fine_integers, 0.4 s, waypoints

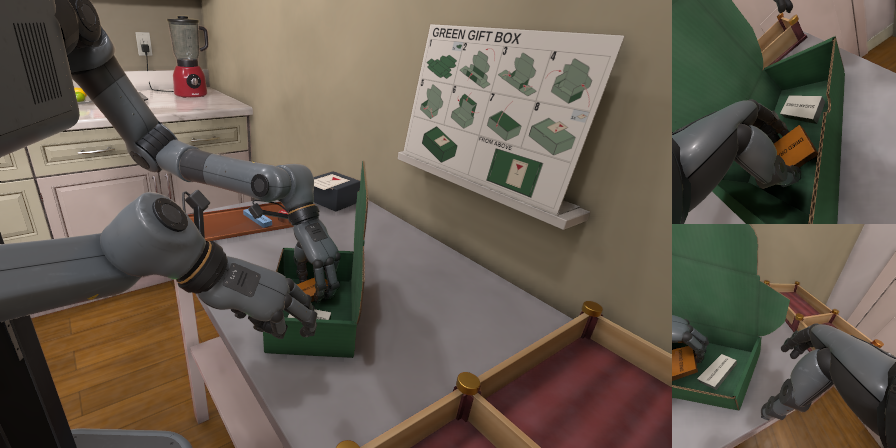R 486 -121 136, 9 40 -91, 98 -21 0, 84, tips 17 -4 124, 28 97 124, 6 97 125, -13 40 67. L 536 107 28, 0 0 -100, -62 78 1, 45, tips 17 -13 123, 26 -74 125, 6 -74 124, -13 -42 56. Base. Camera 559 -601 529, 2 89 -45, 100 0 4
48642,-12115,13649,-22080,-17857,-4770,8436,1691,-370,12385,2819,9705,12441,560,9728,12474,-1312,4045,6697,53609,10712,2825,10376,-29628,-85,4513,1674,-1263,12349,2601,-7421,12490,560,-7432,12446,-1350,-4214,5637,0,0,0

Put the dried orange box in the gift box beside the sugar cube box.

48633,-12120,13651,-22077,-17856,-4772,8387,1708,-404,12328,2810,9636,12432,560,9748,12492,-1314,4045,6708,53513,10798,2011,10382,-29649,-88,4802,1669,-1147,12344,2602,-7626,12476,560,-7633,12440,-1351,-4133,5632,0,0,0
